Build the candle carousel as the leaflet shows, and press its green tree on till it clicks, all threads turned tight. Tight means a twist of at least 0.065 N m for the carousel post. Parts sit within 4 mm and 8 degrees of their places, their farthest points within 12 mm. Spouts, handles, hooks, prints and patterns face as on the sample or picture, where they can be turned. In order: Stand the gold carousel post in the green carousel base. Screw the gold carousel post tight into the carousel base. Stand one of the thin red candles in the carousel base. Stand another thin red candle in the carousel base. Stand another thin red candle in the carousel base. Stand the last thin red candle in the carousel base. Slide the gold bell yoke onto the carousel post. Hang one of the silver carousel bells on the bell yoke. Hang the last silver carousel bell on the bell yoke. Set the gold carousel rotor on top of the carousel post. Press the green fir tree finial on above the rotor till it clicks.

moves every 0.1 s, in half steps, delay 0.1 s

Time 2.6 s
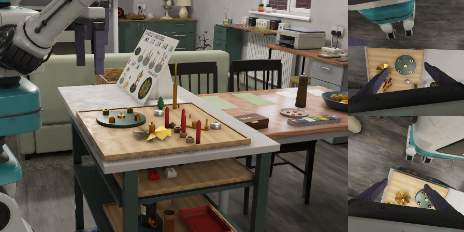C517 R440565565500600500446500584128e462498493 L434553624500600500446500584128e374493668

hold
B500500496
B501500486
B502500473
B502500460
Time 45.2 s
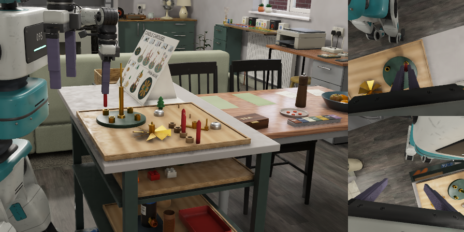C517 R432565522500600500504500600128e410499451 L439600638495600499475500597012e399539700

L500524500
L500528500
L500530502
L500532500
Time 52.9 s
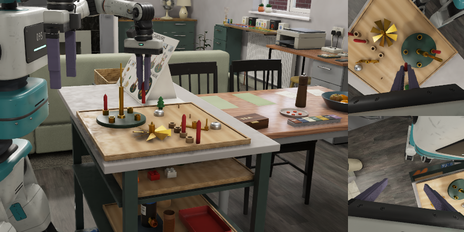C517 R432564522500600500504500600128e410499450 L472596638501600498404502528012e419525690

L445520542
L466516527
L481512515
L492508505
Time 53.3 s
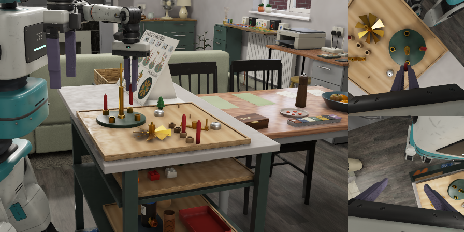C517 R432565522500600500504500600128e410498450 L461599646501600498404501527012e406533698

L496504502
L500502502
hold
L500500500
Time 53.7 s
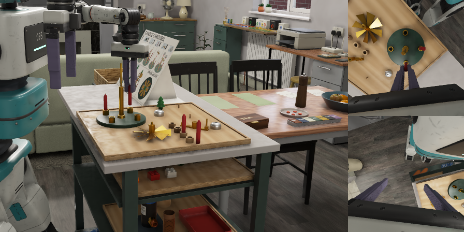C517 R432565522500600500504500600128e410498451 L461600647501600498404501527012e405534698

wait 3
L500508500
L500518500502500500500
L500524500
L500526500
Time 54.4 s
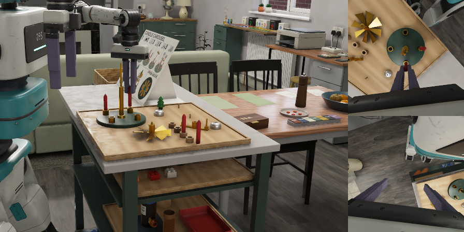C517 R432565522500600500504500600128e410498451 L461602647500600499404501527012e405535698

L500530500
L500534500
L500532500
L500526500
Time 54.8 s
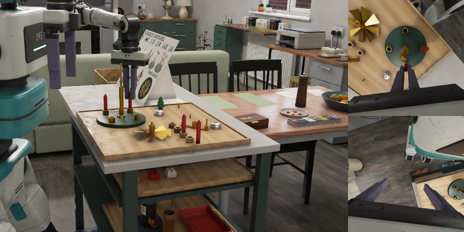C517 R432565522500600500504500600128e410498451 L461608647501600500404501527012e405536698

L498528500
hold
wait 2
L500516500
L500506500498500502512
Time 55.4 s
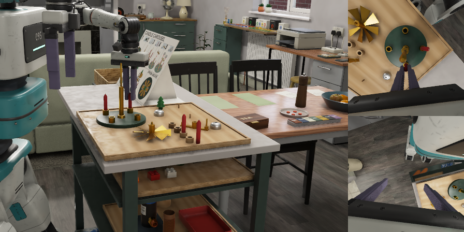C517 R431565522500600500504500600128e410498451 L461608647501600500404501527012e406536698

L500504500
hold
hold
hold
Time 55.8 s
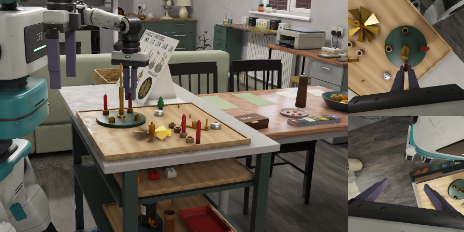C517 R432565522500600500504500600128e410499450 L461608647500600499404500527018e406536698

hold
L500496500
L500482500
L500466498
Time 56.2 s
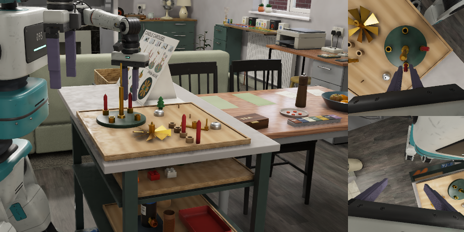C517 R432564522500600500504500600128e410498451 L461608647500600499404500527024e405536698

L502444498
L506428494
L517430481502500500500
L533442464e546450473
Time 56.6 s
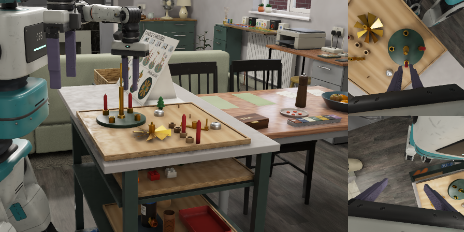C517 R432564522500600500504500600128e410498451 L461597646500600499404501527024e406534698

L548458446502502500500e565442459
L561472435502504500500e576446448
L568488429502504500500
L568498427502504498500
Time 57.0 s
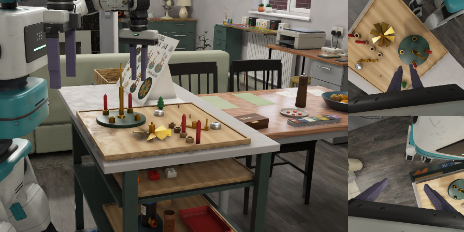C517 R432564522500600500504500600128e410498451 L471587635500600501404500529024e419522689

L568504425
L570508425502502498500
L570514427502504498500
L570518427e560496420
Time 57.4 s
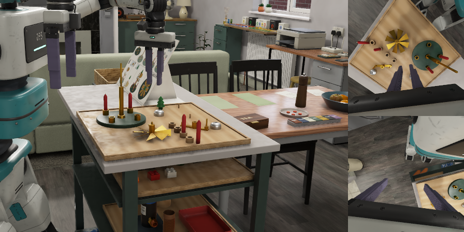C517 R432564522500600500504500600128e410498451 L486587619500600503405499531024e436517673

L568522427500502498500
L566524431502504496500
L561530435
L556532444
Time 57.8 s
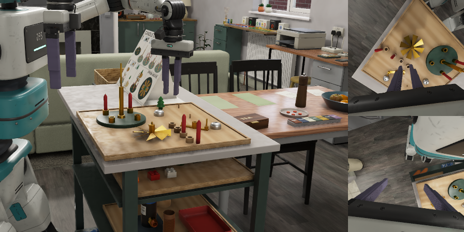C517 R432565522500600500504500600128e410498451 L500591603500600504406499533024e449518654

L541528461500500498500
L524524478
L511518491
L506512498
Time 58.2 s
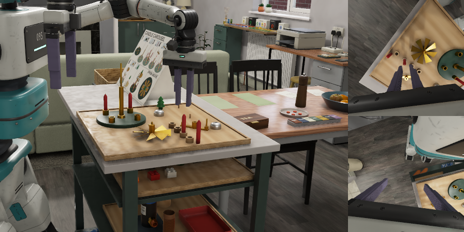C517 R432565522500600500504500600128e410498451 L509597593501600505406499534024e455522642

hold
hold
hold
hold
hold
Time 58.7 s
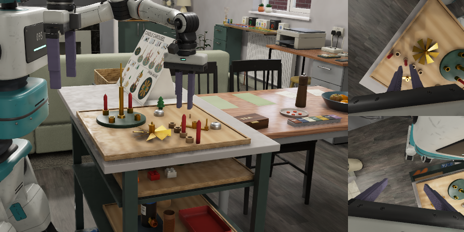C517 R432565522500600500504500600128e410498450 L510599593502600505406500534024e455523642

L500518500500502500500
L500536500
L500546500
L500544500
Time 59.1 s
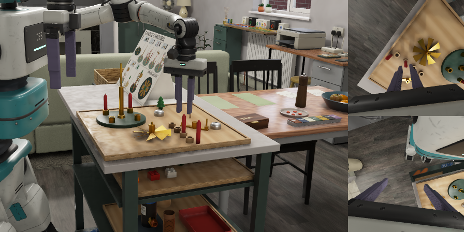C517 R432565522500600500504500600128e410498450 L510604593502600505406500534024e456525642

L498536500
L500524500
L500512500
hold
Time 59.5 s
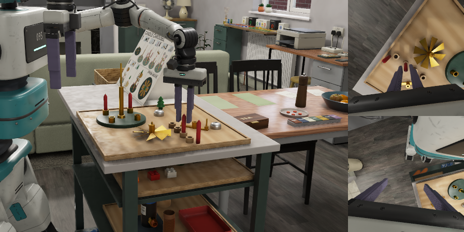C517 R432565522500600500504500600128e410498450 L510611593502600505406500534024e457529642

hold
L500500500500500500476
hold
hold
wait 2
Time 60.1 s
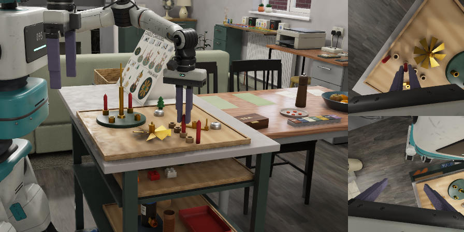C517 R432565522500600500504500600128e410498451 L510611593502600505406500534013e457529642

hold
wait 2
L500484500
L500466500
L496456502e492470501
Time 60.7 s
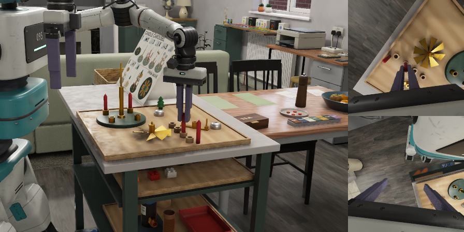C517 R432565522500600500504500600128e410498451 L510609593502600505406500534013e457529642

L490454505e489468507
L465460513500498500500
L440472523500494502500
L421482530500492502500
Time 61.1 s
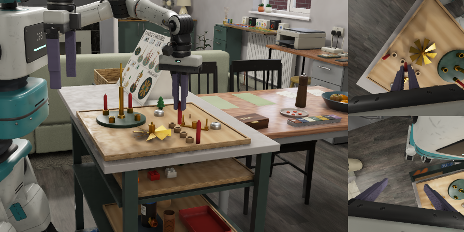C517 R432565522500600500504500600128e410498451 L504600595502600505406500533013e454522645

L411488535500490502500
L407492537500490502500
L405496537502488502500
L403500537502488502500e456486557
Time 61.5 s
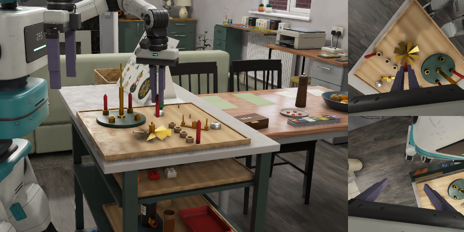C517 R432565522500600500504500600128e410498450 L485597602502600505404501527013e446517660

L405502537500490502500e452490556
L405502535500490502500e452496554
L405504535500488504500e452502550
L413506533500490502500
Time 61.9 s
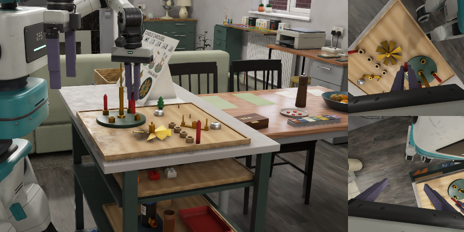C517 R432565522500600500504500600128e410499450 L465597610502600505402501519012e435515673

L423508530502494502500
L442508522
L463508513500498502500
L479508508
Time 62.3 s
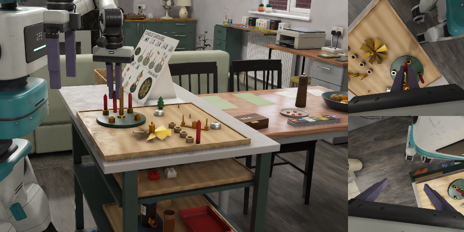C517 R432565522500600500504500600128e410499450 L450599616501600505401500515012e427517682

L490508505
hold
hold
hold
hold
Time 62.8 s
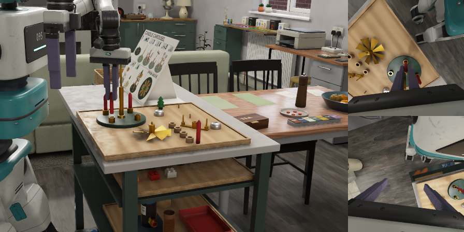C517 R432565522500600500504500600128e410498450 L448600617500600505401500514012e425519684

hold
L500506498
L500512498
L500516498
L500516498
L500520500
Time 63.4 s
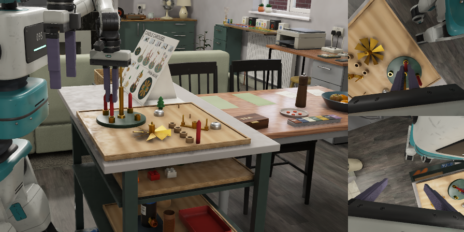C517 R432565522500600500504500600128e410498451 L448602617500600505401500514012e426519684

L498524500
L500526500
L500530500e508504495
L500528500500500500500
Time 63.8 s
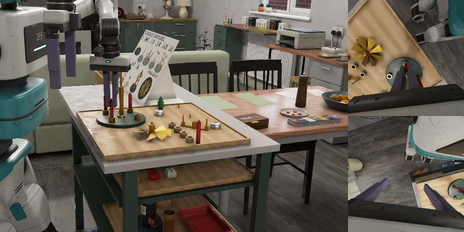C517 R432565522500600500504500600128e410498451 L448607617501600505401500514012e427521683

L500526500
L500528502
hold
hold
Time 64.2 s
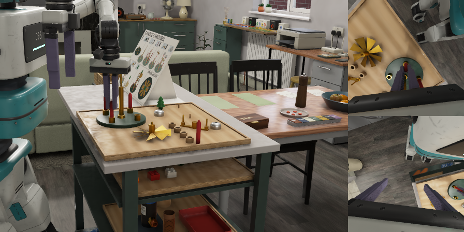C517 R431565522500600500504500600128e410498451 L448608617501600506401500515012e428521683

hold
L498516500
L498506500500500502512
L498504500
hold
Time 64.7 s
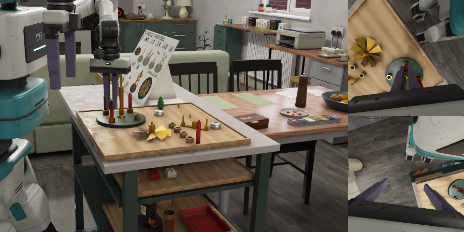C517 R432565522500600500504500600128e410499450 L448608617501600506401500515012e428521683

hold
L500496500
L502480500
L502462500
